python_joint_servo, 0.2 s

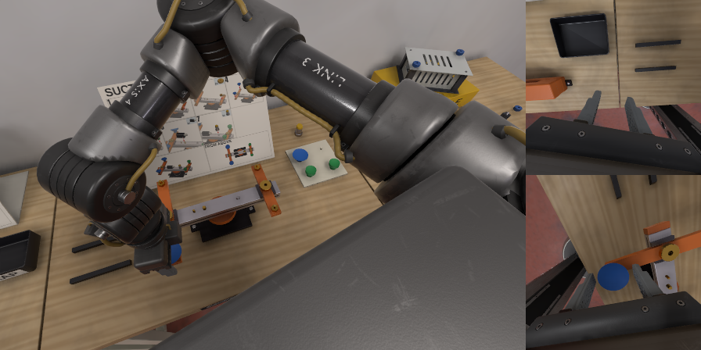R joints 99 -13 -109 110 -67 1 139, 347 51 990, 1 0 -100, 96 -29 1, 66. L joints 118 51 -128 116 -69 8 -58, 460 380 1057, 0 0 -100, -47 -88 0, 43. Torso joints 835. Base. Head -30 56. Camera 112 -36 1518, 48 -28 -83, -50 -86 0
right.servo_j([1.725, -0.221, -1.907, 1.927, -1.175, 0.010, 2.425])
right.gripper.move(0.066)
left.servo_j([2.053, 0.896, -2.234, 2.020, -1.199, 0.146, -1.004])
left.gripper.move(0.043)
torso.move(0.835)
base.move(0.000, 0.000, 0.000)
head.move(-0.527, 0.977)

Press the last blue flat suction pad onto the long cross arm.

right.servo_j([1.736, -0.218, -1.895, 1.934, -1.180, 0.021, 2.430])
left.servo_j([2.053, 0.896, -2.234, 2.021, -1.199, 0.145, -1.004])
head.move(-0.525, 0.976)
